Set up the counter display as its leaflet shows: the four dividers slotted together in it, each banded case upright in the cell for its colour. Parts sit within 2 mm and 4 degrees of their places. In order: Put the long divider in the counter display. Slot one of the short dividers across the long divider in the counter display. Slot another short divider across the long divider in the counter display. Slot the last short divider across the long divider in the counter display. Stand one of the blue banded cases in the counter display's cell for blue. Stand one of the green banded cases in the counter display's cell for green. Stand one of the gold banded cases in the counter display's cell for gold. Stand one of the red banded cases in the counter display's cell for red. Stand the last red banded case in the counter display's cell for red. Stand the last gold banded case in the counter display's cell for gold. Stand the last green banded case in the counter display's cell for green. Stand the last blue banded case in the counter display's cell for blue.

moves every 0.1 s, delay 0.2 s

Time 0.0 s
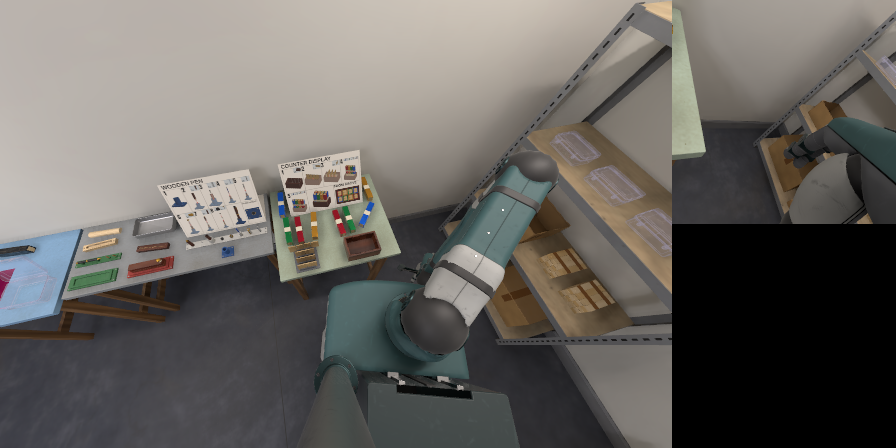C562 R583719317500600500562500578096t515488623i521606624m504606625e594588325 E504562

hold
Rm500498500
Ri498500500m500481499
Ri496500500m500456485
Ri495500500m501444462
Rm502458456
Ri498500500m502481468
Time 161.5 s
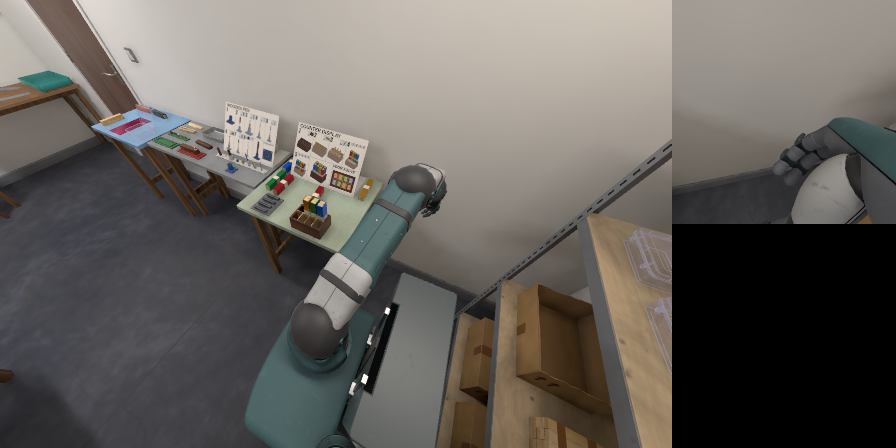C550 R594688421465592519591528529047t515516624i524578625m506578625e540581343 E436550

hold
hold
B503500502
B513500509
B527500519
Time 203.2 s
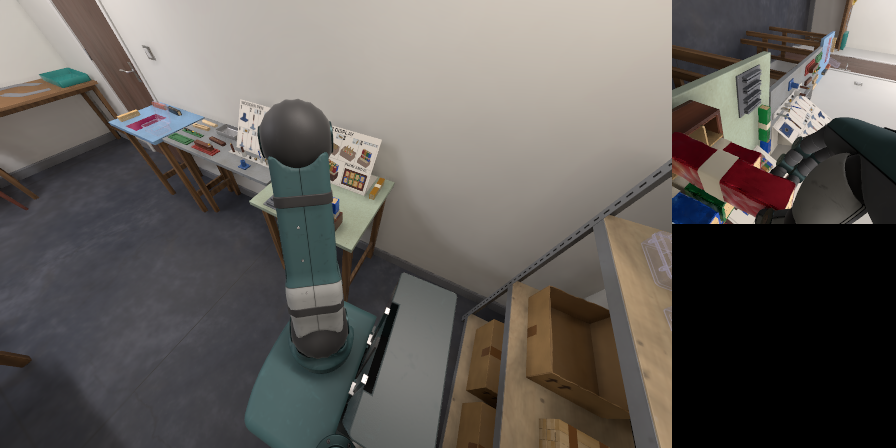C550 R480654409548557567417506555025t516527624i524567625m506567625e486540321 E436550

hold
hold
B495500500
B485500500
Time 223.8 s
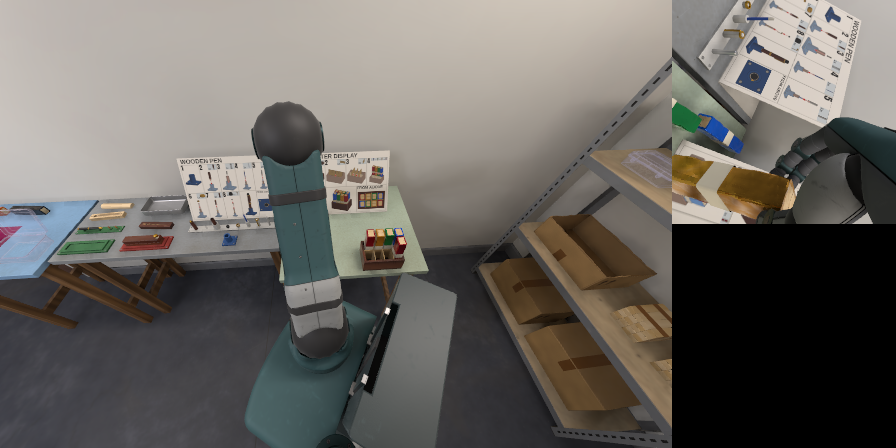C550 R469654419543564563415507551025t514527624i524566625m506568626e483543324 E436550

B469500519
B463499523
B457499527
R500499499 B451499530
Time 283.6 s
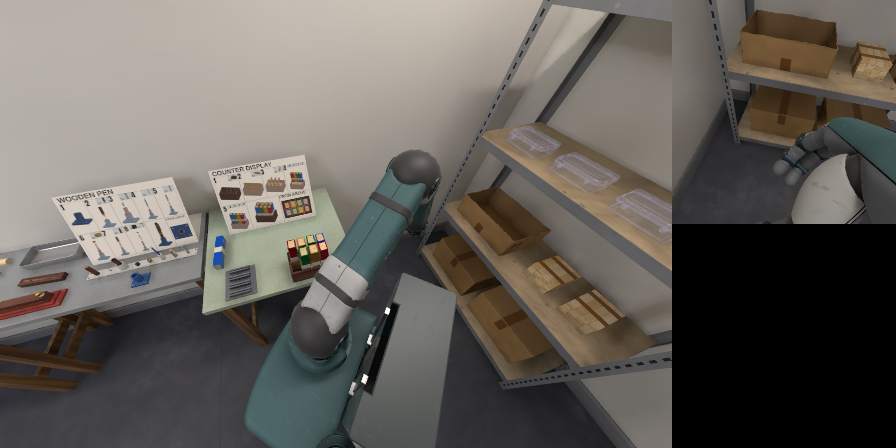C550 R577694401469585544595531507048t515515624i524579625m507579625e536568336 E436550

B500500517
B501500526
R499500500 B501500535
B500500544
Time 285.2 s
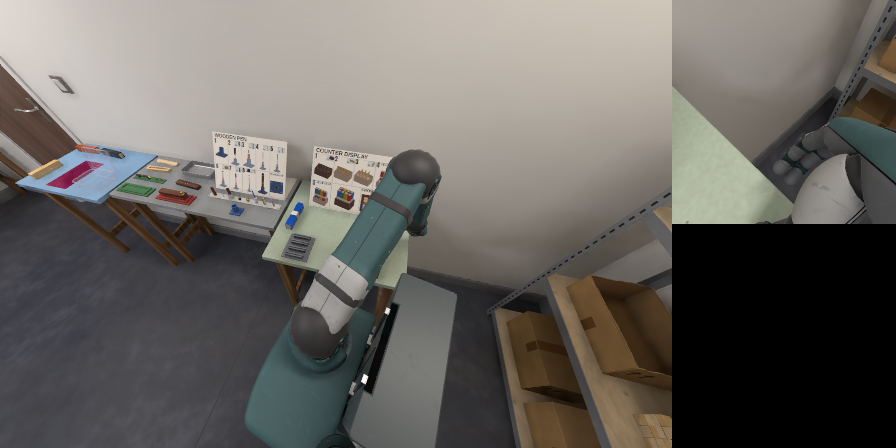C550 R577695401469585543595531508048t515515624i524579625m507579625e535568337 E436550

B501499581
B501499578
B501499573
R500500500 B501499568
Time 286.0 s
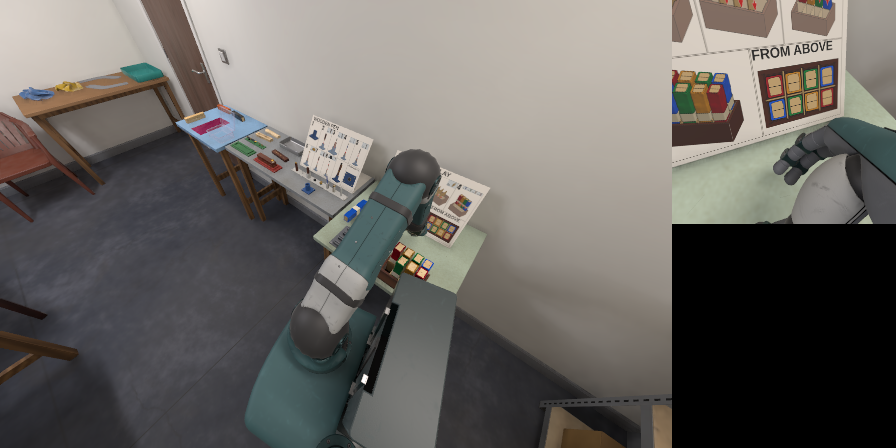C550 R577694401469585543595531508048t515515624i524579625m507579625e534568337 E436550

B501499531
R501500500 B501499522
B501499513
R501500499
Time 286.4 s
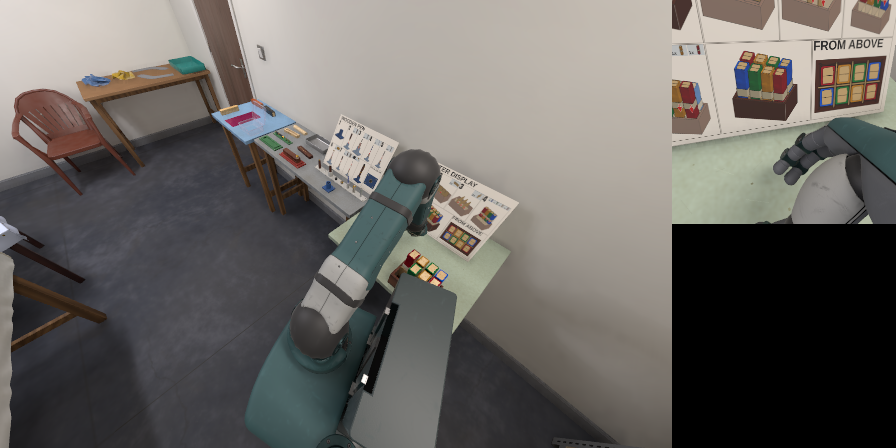C550 R577694401469585544595531508048t515515624i524579625m507579625e535568337 E436550

B505499498
B511499491
B518499488
B525499487
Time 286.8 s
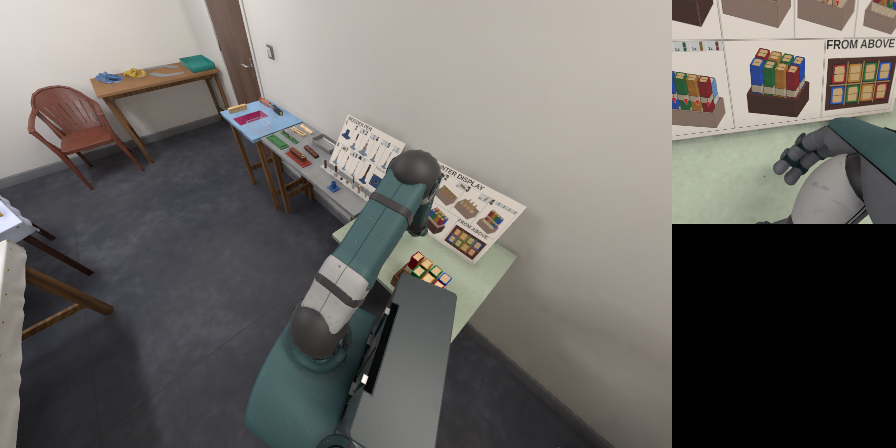C550 R577694401469585544595531507048t515515624i524579625m507579625e535568337 E436550

B532499484
B538499481
B544499478
B550499473
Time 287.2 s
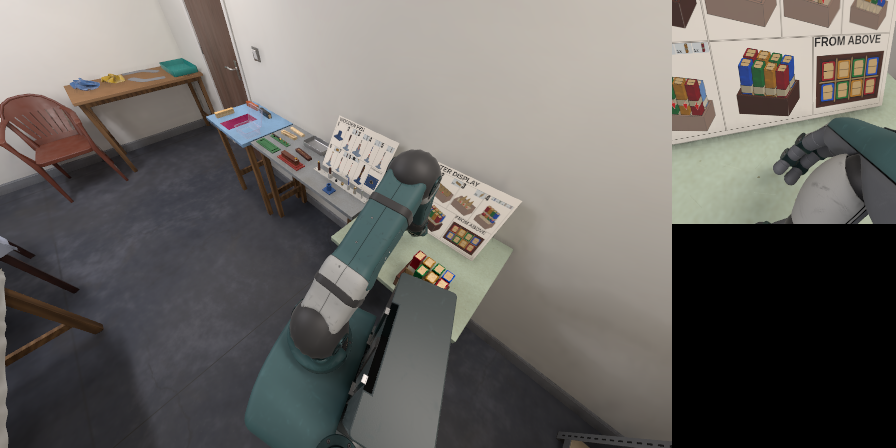C550 R577694401469585544595531507048t515515624i524579625m507579625e534568337 E436550

R500500500 B555499468
B560499463
B564499459
B568499454
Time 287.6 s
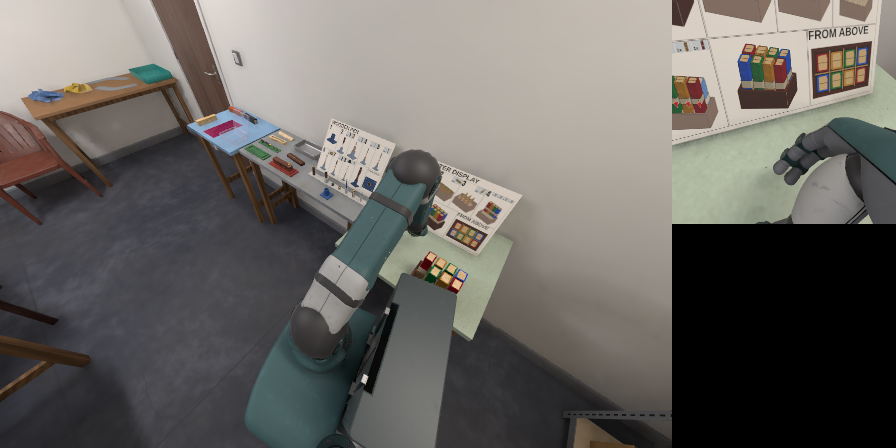C550 R577694401469585543595531507048t515515624i524579625m507579625e534568338 E436550

R500500500 B570498450
B573498447
B574498445
B575498443
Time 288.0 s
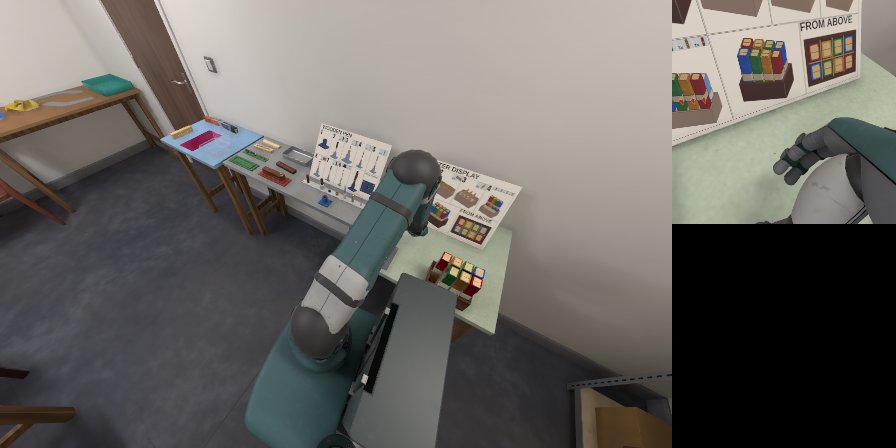C550 R577694401469585543595531507048t515515624i524579625m507579625e536568337 E436550

B576497441
R501500500 B576497441
B574497442
B573497443
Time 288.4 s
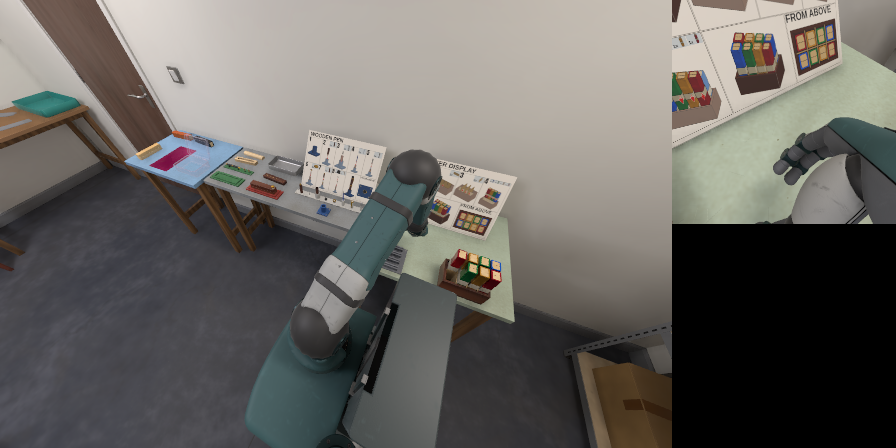C550 R577694401469585543595531507048t515515624i524579625m507579625e536568337 E436550

B571497444
B568497447
B564497450
B560498453
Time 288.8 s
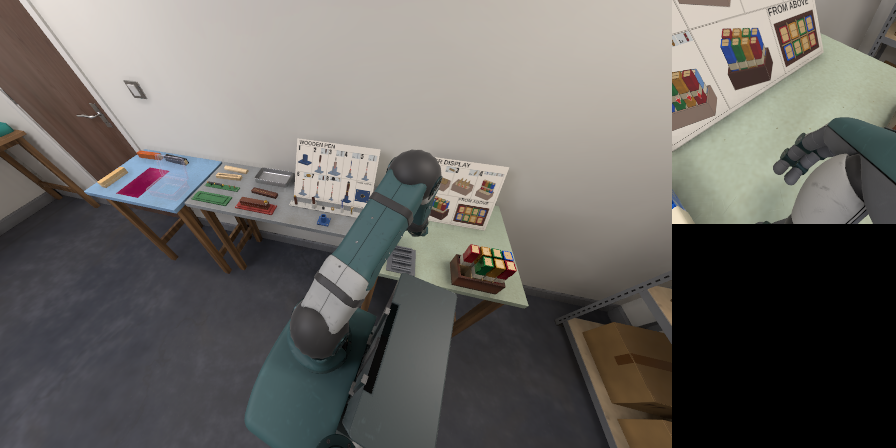C550 R578694401469585543595531507048t515515624i524579625m507579625e536568337 E436550

B555498457
R500500500 B550498461
B545498465
R500500500 B538499471
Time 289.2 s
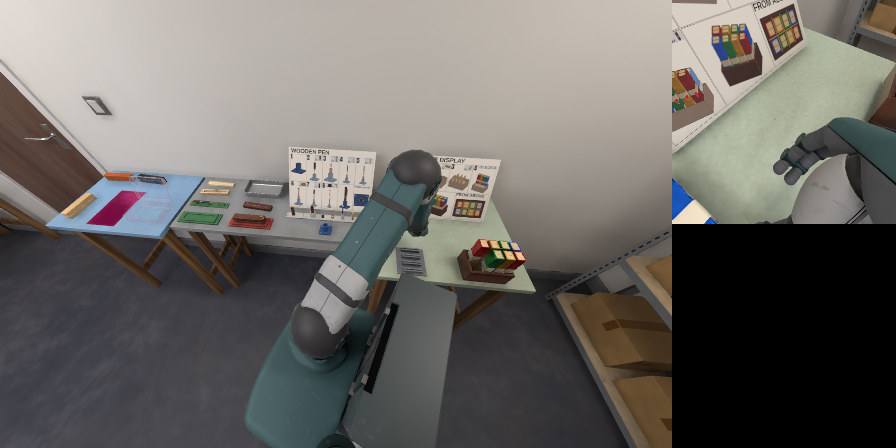C550 R578694401469585543595531507048t515515624i524579625m507579625e536568336 E436550

B532499477
R500500500 B525499481
B519499486
B511500492
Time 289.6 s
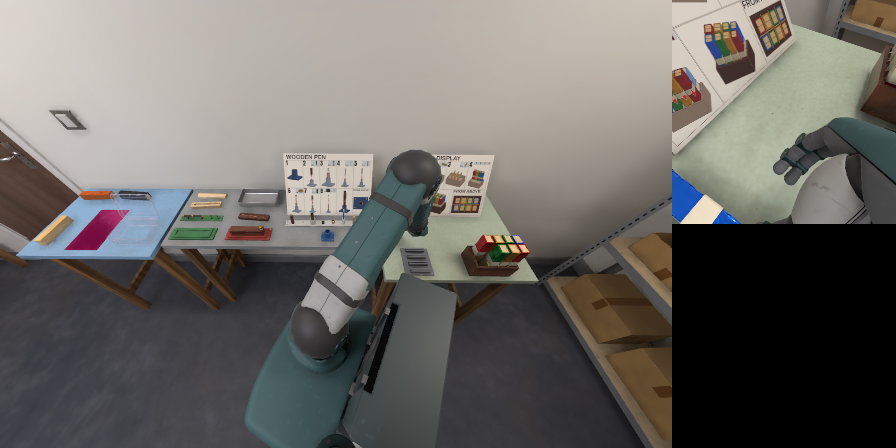C550 R578694401469585543595531507048t515515624i524579625m507579625e536568336 E436550

R500500500
hold
hold
hold
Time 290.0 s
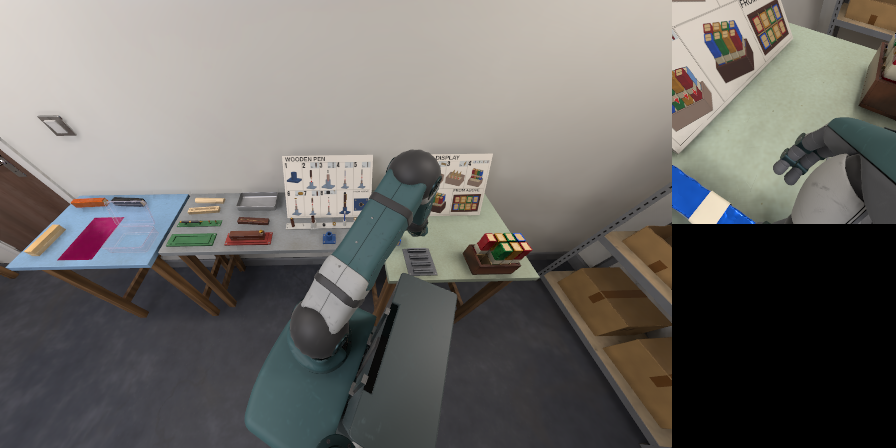C550 R577694401469585543595531507048t515515624i524579625m507579625e536568336 E436550

hold
R492504497500499500500 B500500500
R485509494500498500500
R481512494500498500500
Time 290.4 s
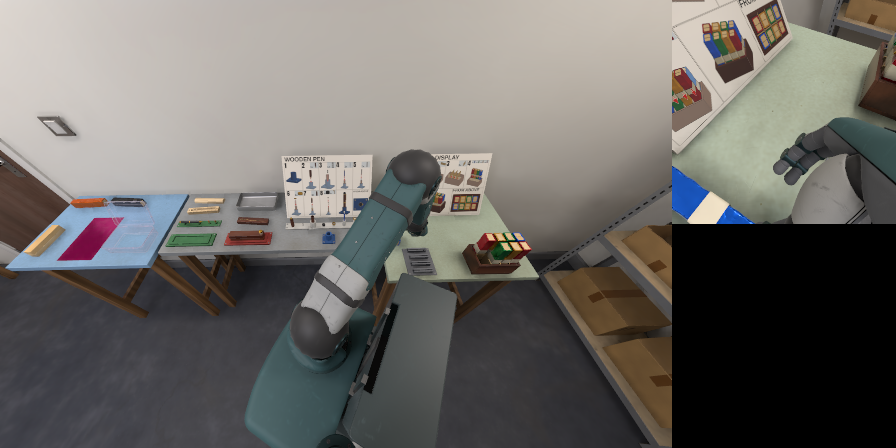C550 R577694401469585544595531508048t515515624i524579625m507579625e535568337 E436550

R481513495500498500500
R486517498500498500500
R491520501500498500500
R496519504
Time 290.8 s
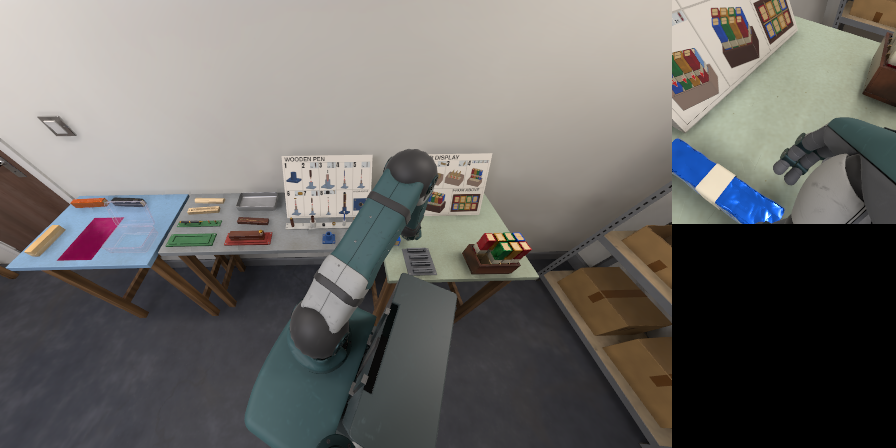C550 R570699399468585543595531510048t515515624i524579625m507579625e534569338 E436550

R497516503500499500500
R498509502
hold
hold
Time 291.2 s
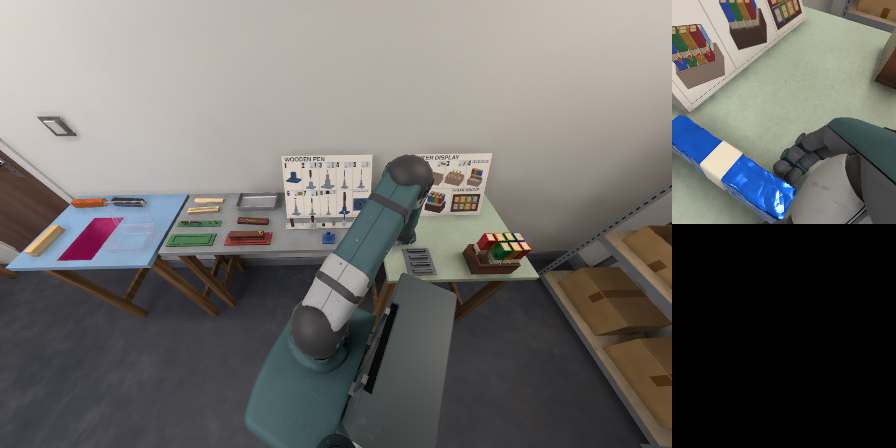C550 R568707399467585542594531512048t515515624i524579625m507579625e535574342 E436550

hold
Rt500505500i500495500m500495500
hold
Rt500505500i500495500
Rt500504500i500495500m500495500
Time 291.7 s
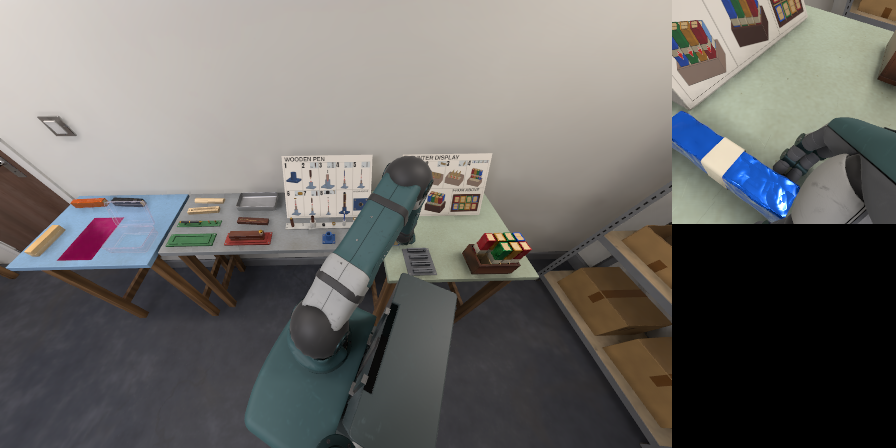C550 R568707400467585542594530512044t515517624i524577625m507576625e536575342 E436550

Rt500504500i500495500
Ri500495500m500495500
Rt500503500i500495500m500495500
Rt500499500i501500500m500495500
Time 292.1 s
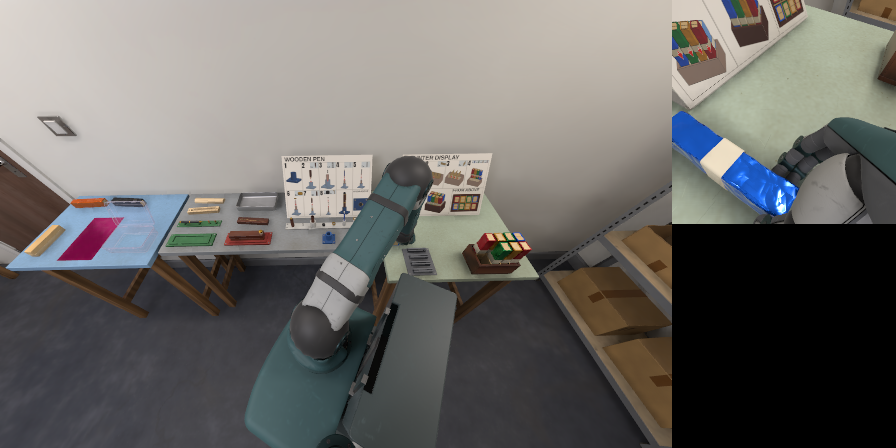C550 R567707400467585542594531512033t515522624i524571625m507571625e536575342 E436550

R500495500t500504499i500498499m500499499
R500486500t501511498i499496499m500498499
R500473500t501518496i499492498m500495498
R499461499
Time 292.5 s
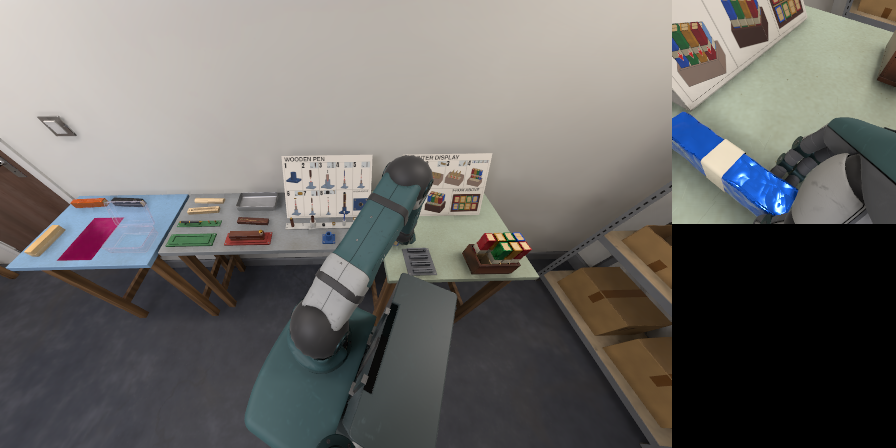C550 R567705399467585542594531512029t515524624i524569625m507568625e535573341 E436550

R494451497499496498500i499490498m499492498
R486444493498491495500m499491497
R479441490498486493500t501514497
R474440487498483491500
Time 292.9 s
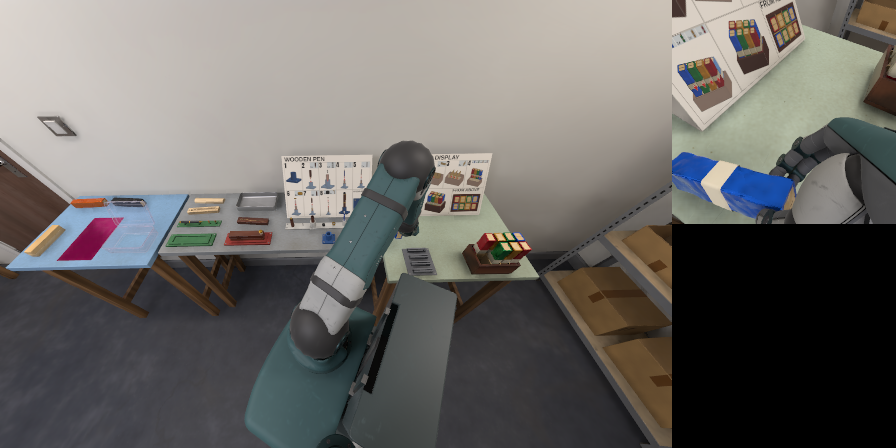C550 R565686398468586539595528517025t515527624i524567625m506567625e528558332 E436550

R471440486497482490500
R470440486497481490500
R468441487497480489500
R465443488497478488500
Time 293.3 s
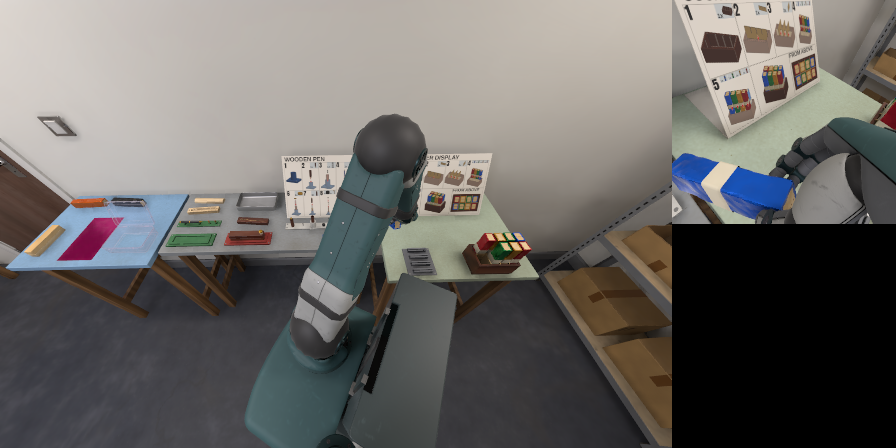C550 R555661391472592529591515540025t515526624i524567625m506567625e514541316 E436550

R462452490497475487500
R461464494496473486500
R460477498497472485500
R459488501497472485500
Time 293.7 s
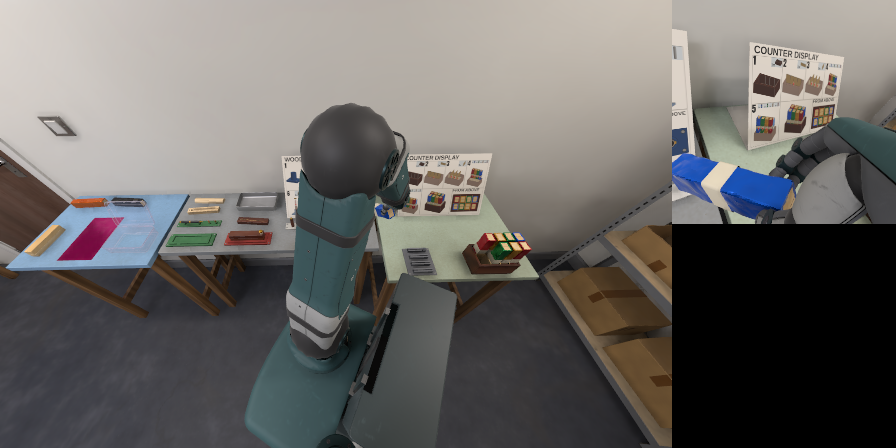C550 R542642386483597517574501567025t515526624i524567625m506567625e499533298 E436550

R459494503498472485500
R459498504498472485500
R459500503499472484500
R459501503500472484500
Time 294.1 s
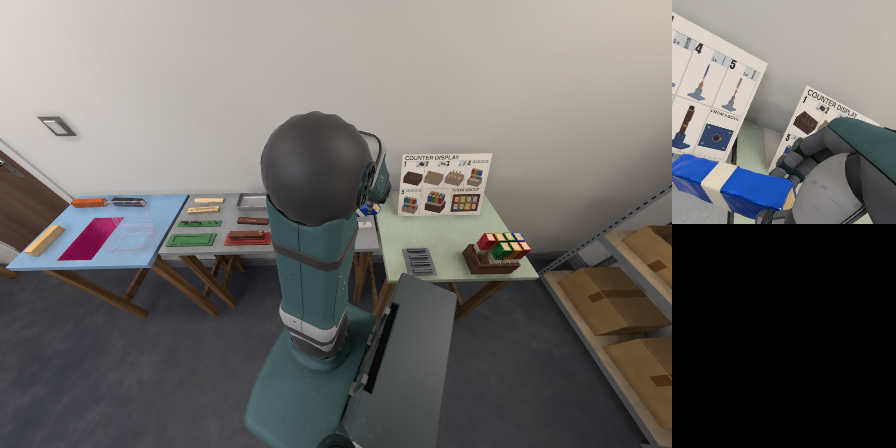C550 R529638386498599510546492589025t515526624i524567625m506567625e495532291 E436550

R460500502500472484500
R460500502501472484500
R460501502502473483500
R460503503502473483500
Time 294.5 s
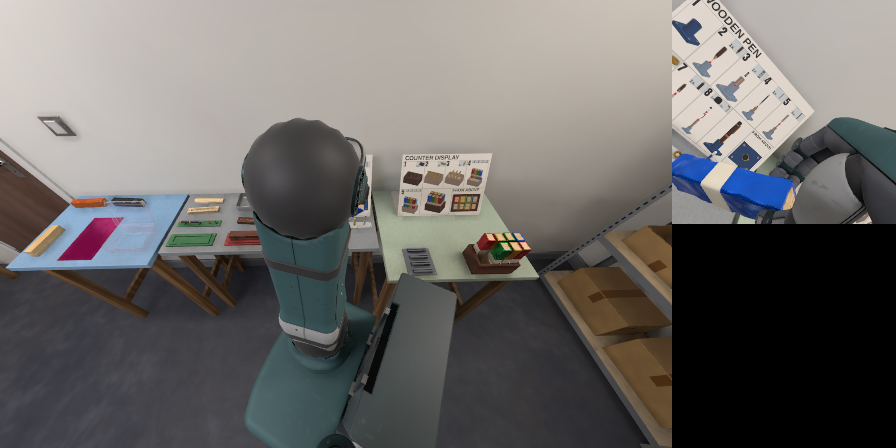C550 R514638386517598512505486599025t515526624i524567625m506567625e492531288 E436550

R460505505502473483500
R460507507503473483500
R460511509504474483500
R460515512505475483500
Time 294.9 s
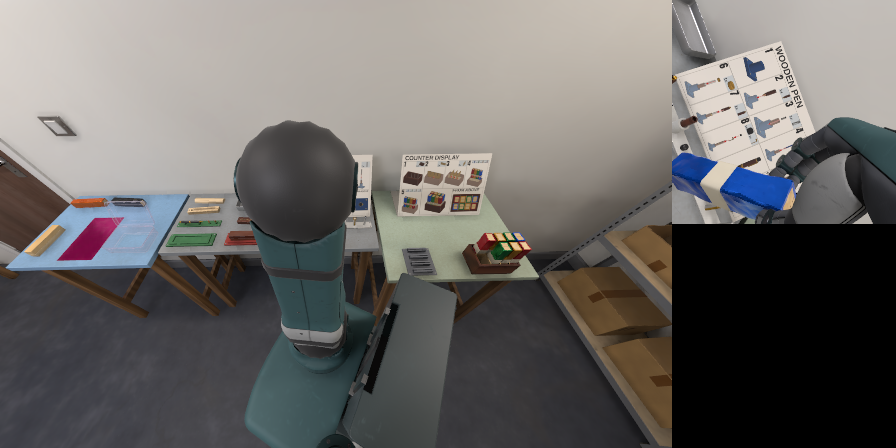C550 R500639388534591525465487593025t515526624i524567625m506567625e491531287 E436550

R461518516506475483500
R461521519506476483500
R462522519506477483500
R465521518507479485500t500515496m500493498
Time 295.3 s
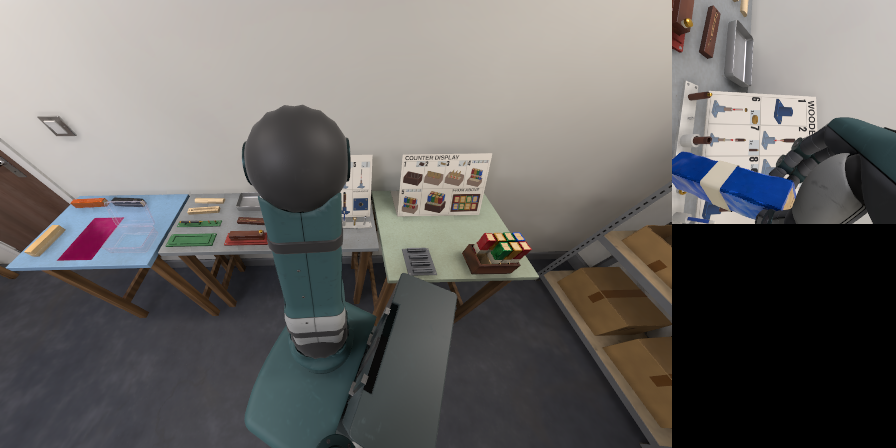C550 R486645394543578545432495573025t515526624i524567625m506567625e490532296 E436550

R470518515506483488500
R478513511505488491500
R486508506503493494500
R493504502
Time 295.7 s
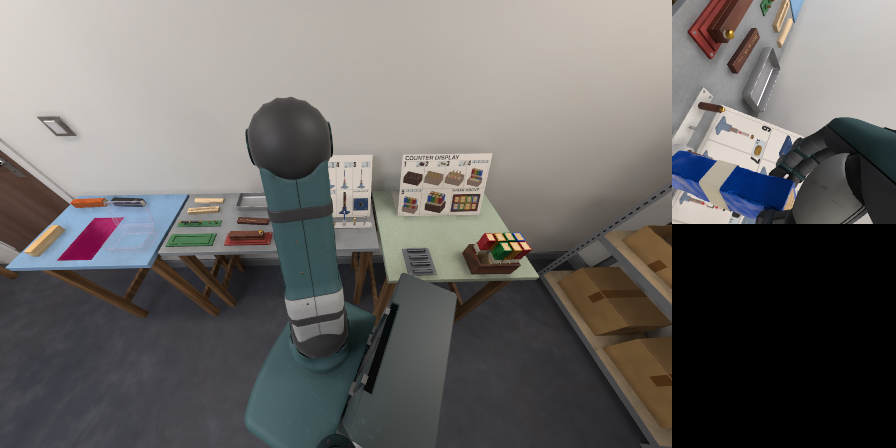C550 R473653402543564563415506552025t514526624i524566625m506567625e484537314 E436550

R497501500501499500500
hold
hold
hold
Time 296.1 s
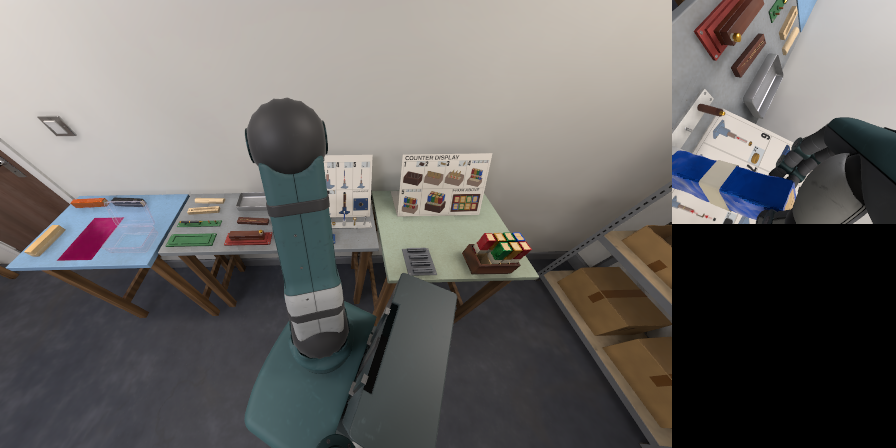C550 R471654403543562566413507550025t514526624i524566625m506567625e483538315 E436550

B498500501
B492500504
B484500509
B475500513
B466499518
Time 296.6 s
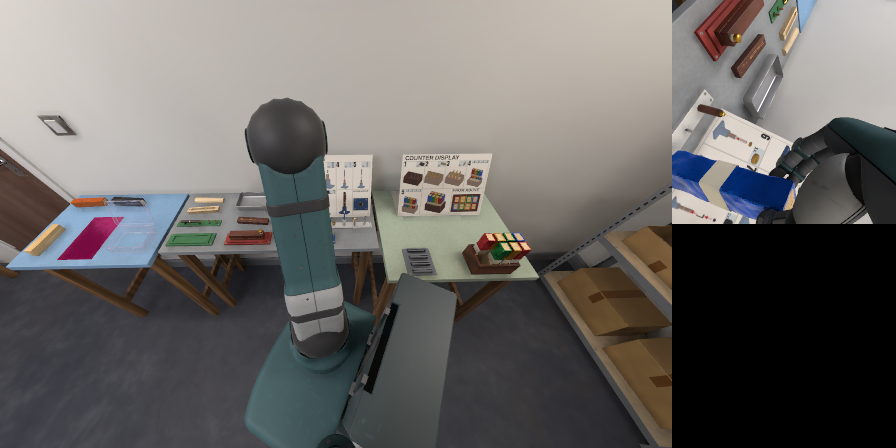C550 R471654403543562566413507550025t514526624i524566625m506567625e484538315 E436550

B458499522
R500499499 B451499525
B444499527
B438498532
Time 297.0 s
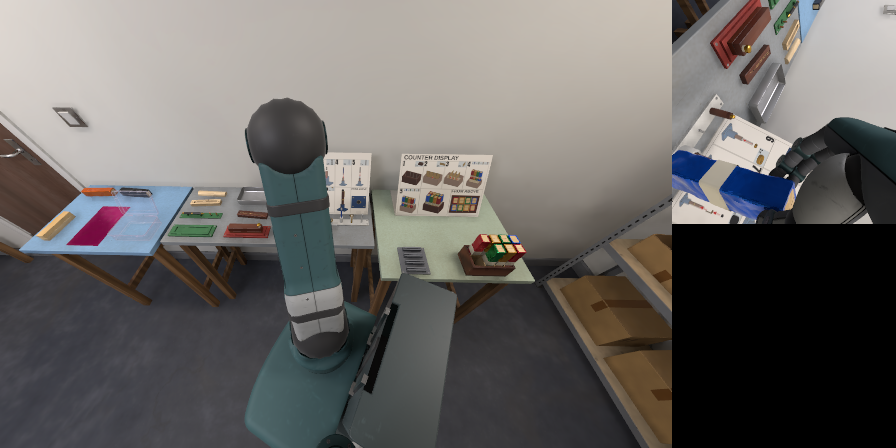C550 R471654403543562566413507550025t514526624i524566625m506567625e484538315 E436550

B434498535
B430498536
B428498536
B426497538
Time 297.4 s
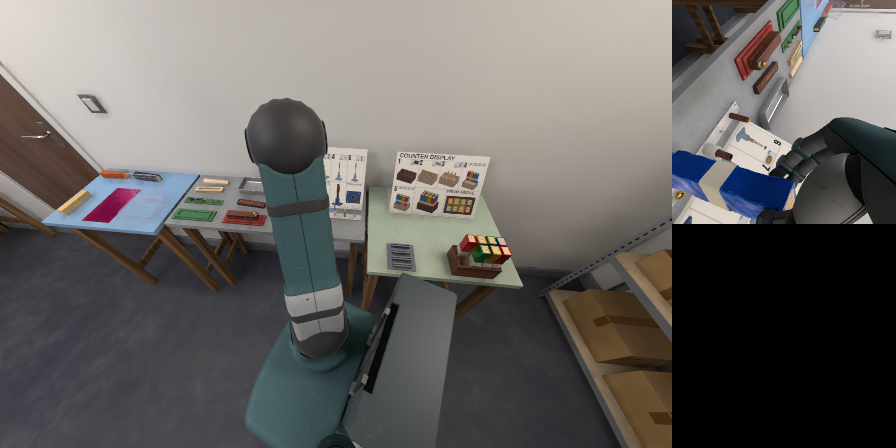C550 R471654403542562566413507550025t514526624i524566625m506567625e486538314 E436550

B426497539
B427497537
B429498535
Rt502515496 B432498534
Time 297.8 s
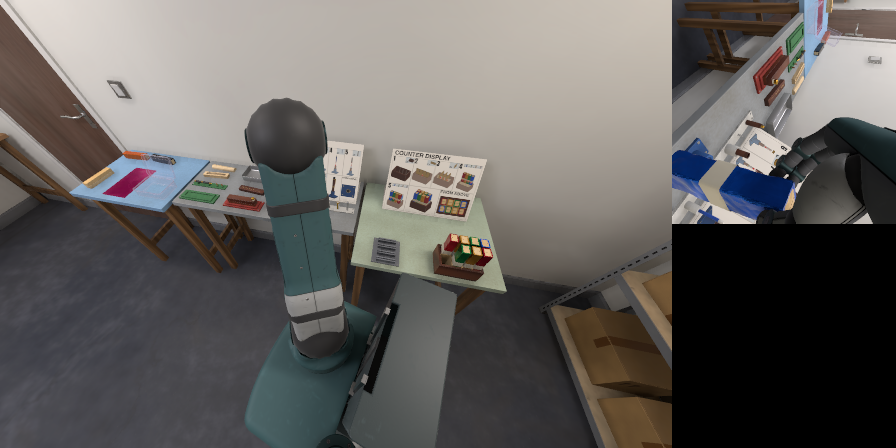C550 R471654403542562566413507550025t514526624i524566625m506567625e486538314 E436550

B436498533
B442498531
B448498527
B454499523
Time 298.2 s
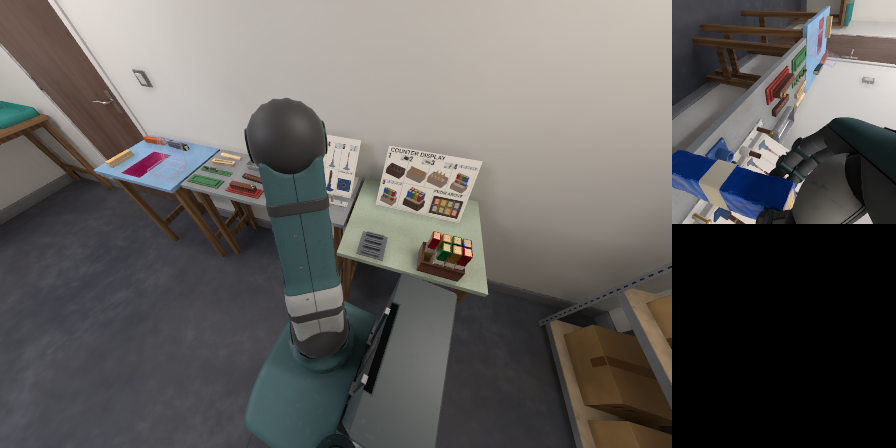C550 R470653403542562566413506550025t515526624i524566625m506567625e485538314 E436550

B461499518
R500500501 B470499515
B479499511
B488500506
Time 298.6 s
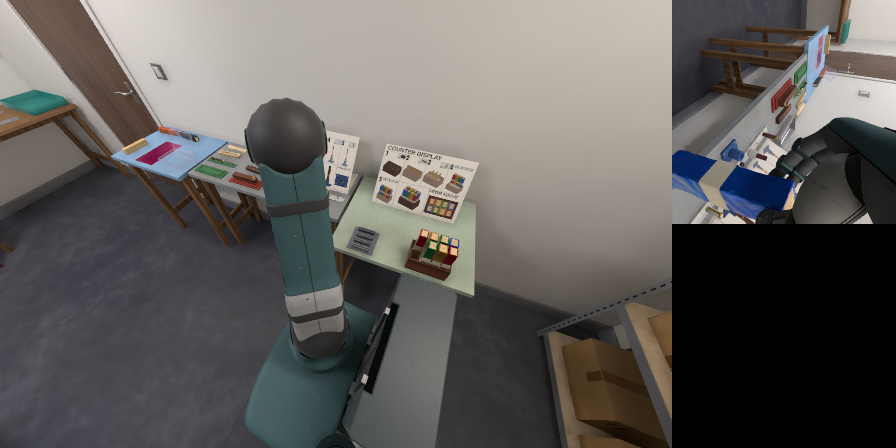C550 R470653403542562566413506550025t515526624i524567625m506567625e484538315 E436550

B494500502
R500500500 B494500502
B487500503
B477499505
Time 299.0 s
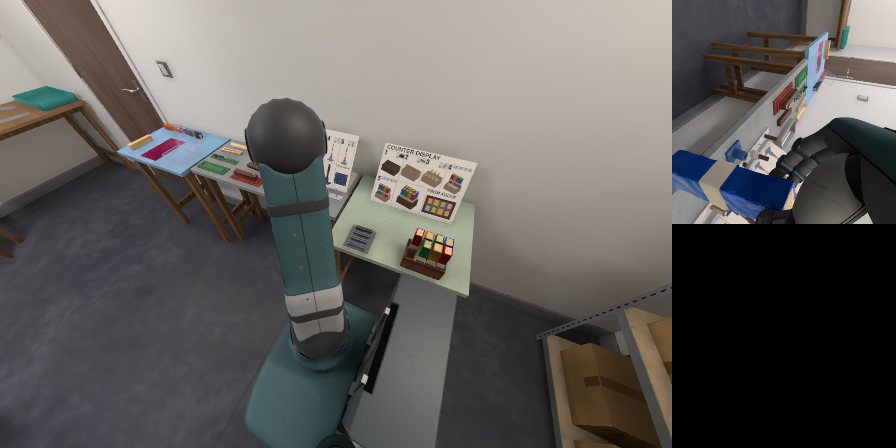C550 R471654403542562566413507550025t515526624i524567625m506567625e484538315 E436550

B468499505
B460500504
B453500503
B447499507
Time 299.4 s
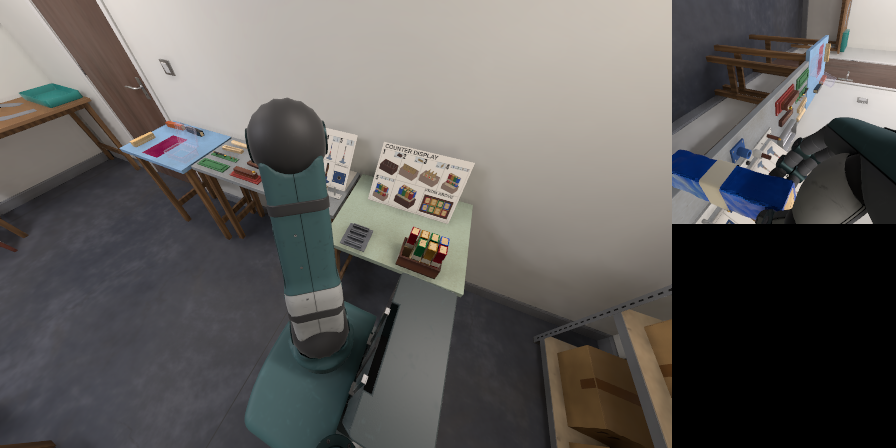C550 R471654403543562566413507550025t515526624i524567625m506567625e486538315 E436550

B441499509
B436499509
B431499509
B429499510
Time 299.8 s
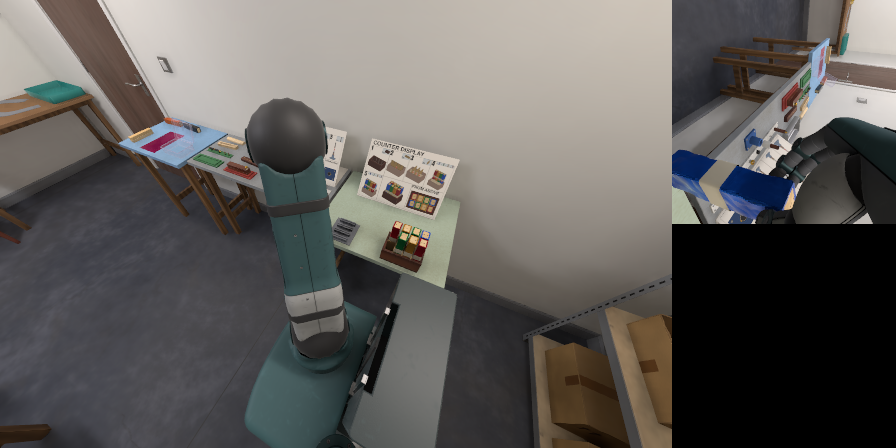C550 R471654403543562566413507550025t515526624i524567625m506567625e487538314 E436550

B427499510
B426499510
B426499510
B427499510
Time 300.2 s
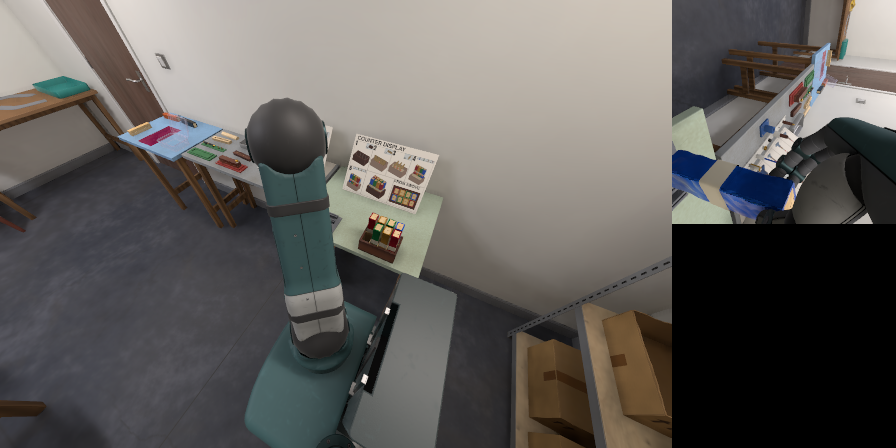C550 R471654403543562566413507550025t515526624i524567625m506567625e487538314 E436550

B429499510
B433500509
B438500508
B442500509
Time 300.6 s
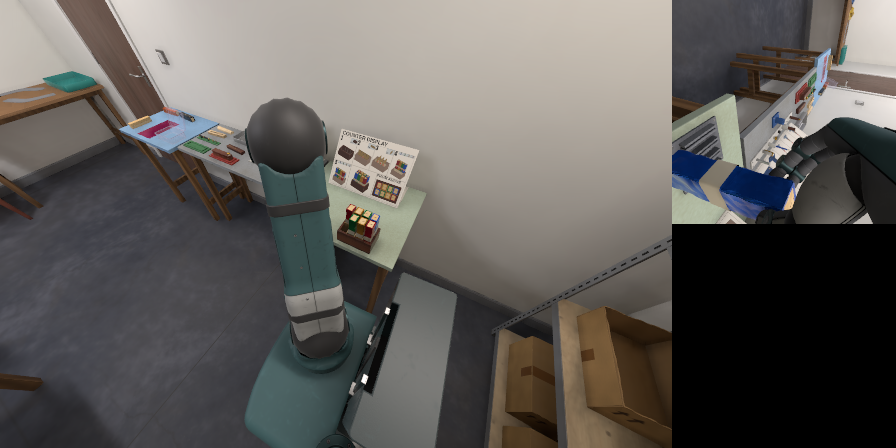C550 R471654403542562566413507550025t515526624i524567625m506567625e483538316 E436550

B448500509
B455500507
B463500506
B471500505
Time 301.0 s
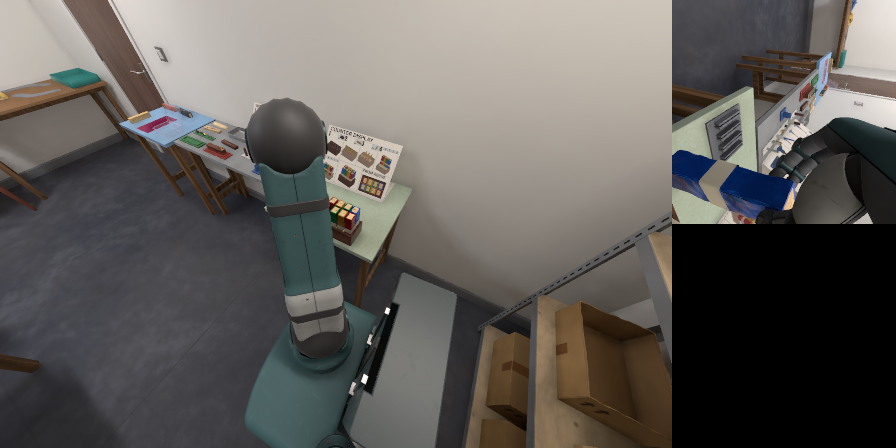C550 R471653403542562566413506550025t515526624i524566625m506567625e485538315 E436550

B479500503
B488500502
hold
hold
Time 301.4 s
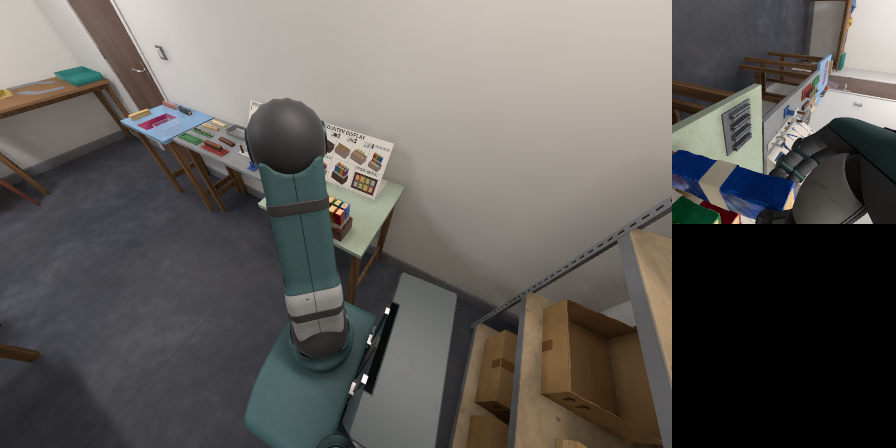C550 R471653403542562566413507550025t515526624i524567625m506567625e483538316 E436550

hold
hold
hold
hold
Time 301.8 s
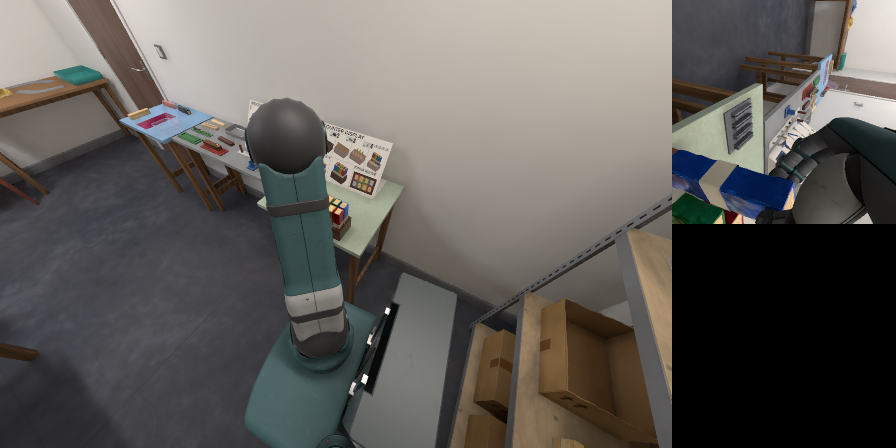C550 R471654403543562566413507550025t515526624i524567625m506567625e484538315 E436550

R490500495498499501500
R482499494497498503500
R488499511496501503500
R501500533496505503500
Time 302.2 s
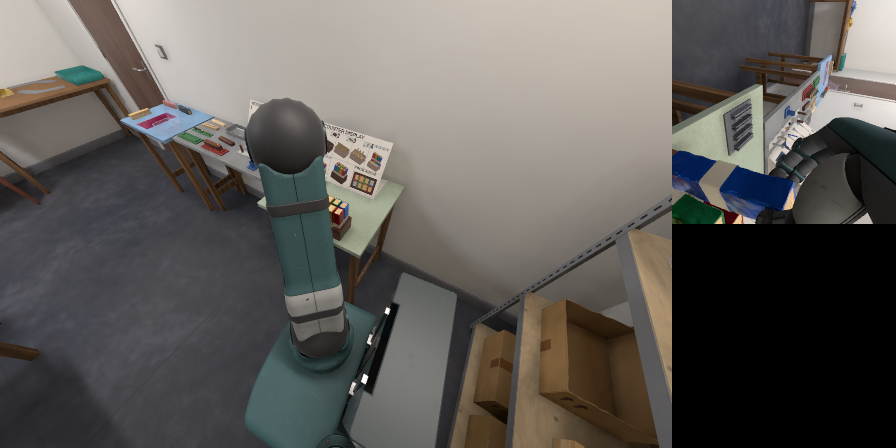C550 R469654402542563565413507549025t515526624i524567625m506567625e483538315 E436550

R511501544496507503500
R515501543497507502500
R518500533499506501500
R517501524500505501500
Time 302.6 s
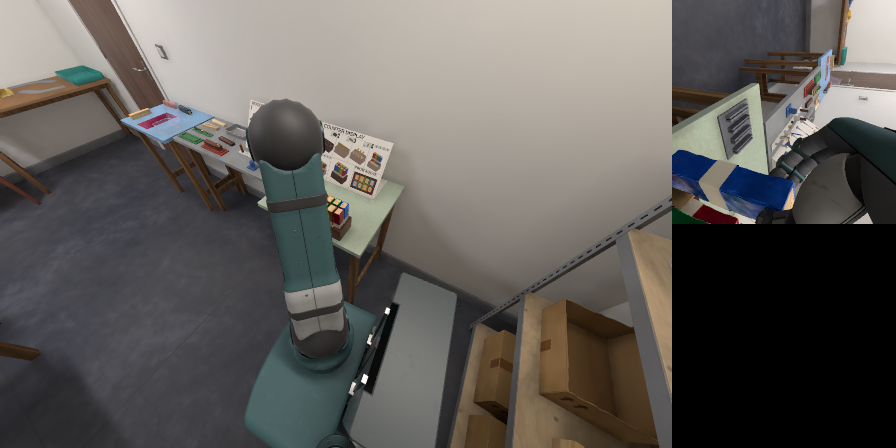C550 R468654412542568560415506553025t515526624i524567625m506567625e483540320 E436550

R513505515500503500500
R508508508500502500500
R504506502
R501502500
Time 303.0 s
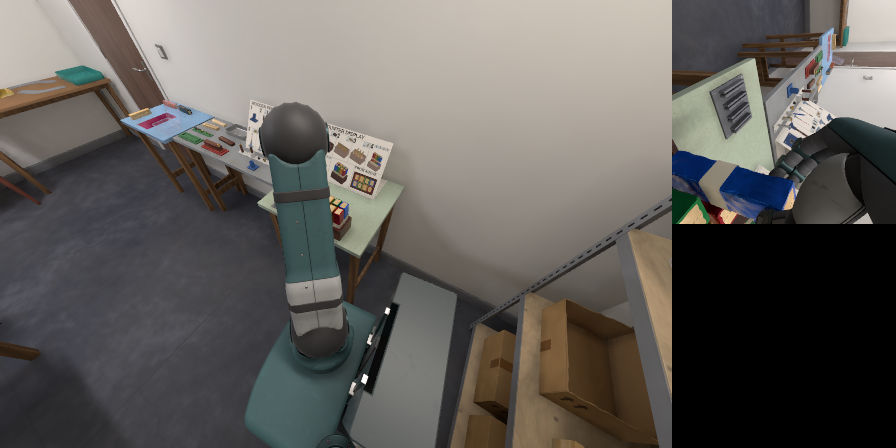C550 R475655423545570555419506559025t515526624i524566625m506567625e484544327 E436550

hold
hold
R500503500
R499507500
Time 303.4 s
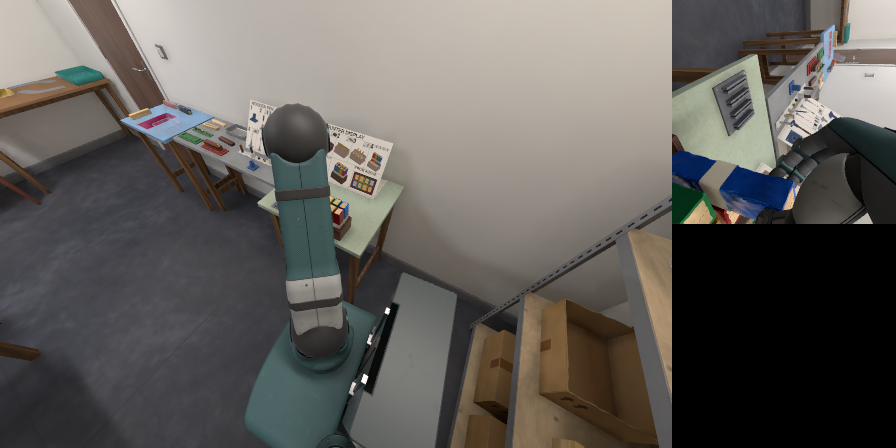C550 R476657424546570555420506560025t515526624i524566625m506567625e484545328 E436550

R499509500
R500508500
R500507500m499492497
R500507500
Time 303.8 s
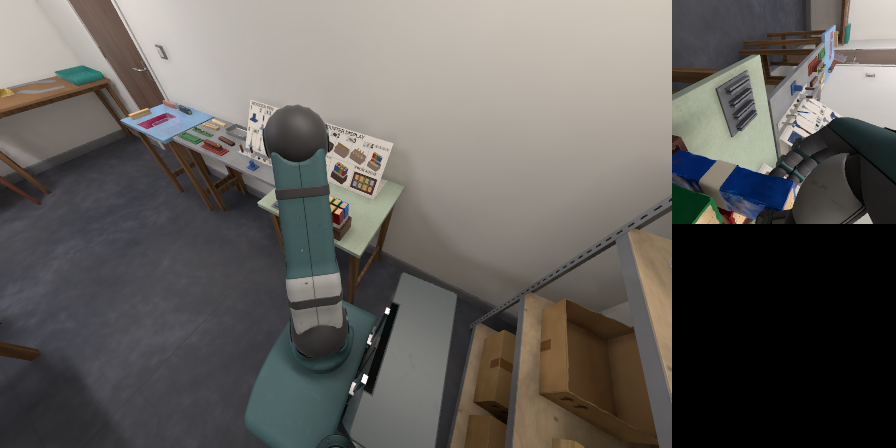C550 R476660424546570555420506560025t515526624i524567625m506567625e484546330 E436550

hold
R500502500
hold
hold
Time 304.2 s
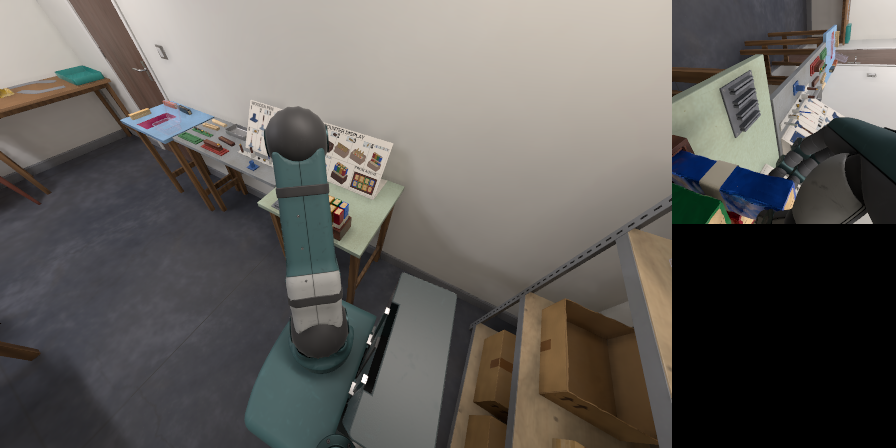C550 R476662424546570555420506560025t515526624i524566625m506567625e483547332 E436550

R500509500t502513497i500493498m500493497
R500517501499500500500t501510498i500495499m500495498
R500520501t501508498i500496499
R500516501t501507498i499497499m500496498
R500509500t501506499m500497499
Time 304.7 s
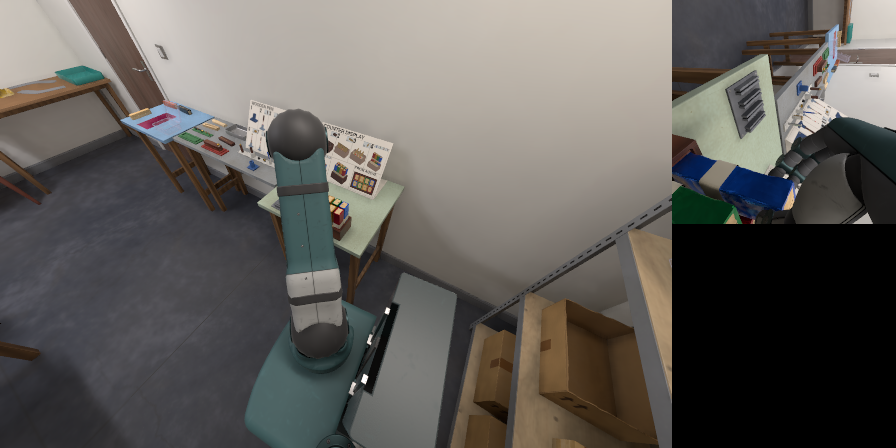C550 R476668424546570554420506560026t515526624i524567625m506567625e483550336 E436550

Rt500505499
Ri500497499
R499500500t500505499i500498500
Rm500498499
